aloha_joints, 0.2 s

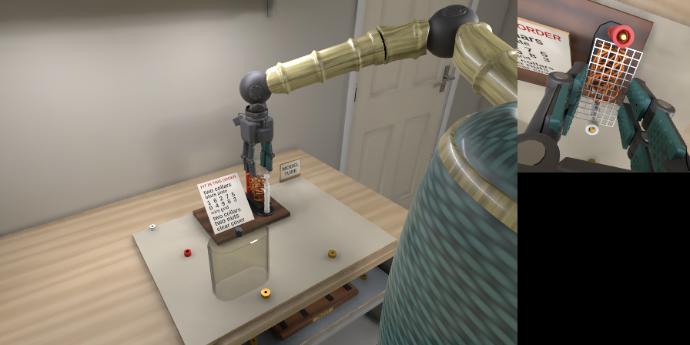R joints 111 15 67 93 -70 -73 59, 738 100 175, 0 0 -100, 21 -98 0, 44. Torso joints 678. Base. Camera -105 398 648, 82 -29 -49, -34 -94 -2
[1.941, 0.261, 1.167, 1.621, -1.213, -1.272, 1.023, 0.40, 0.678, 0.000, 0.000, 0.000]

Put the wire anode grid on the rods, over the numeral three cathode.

[1.935, 0.257, 1.157, 1.622, -1.220, -1.260, 1.025, 0.36, 0.677, 0.000, 0.000, 0.000]
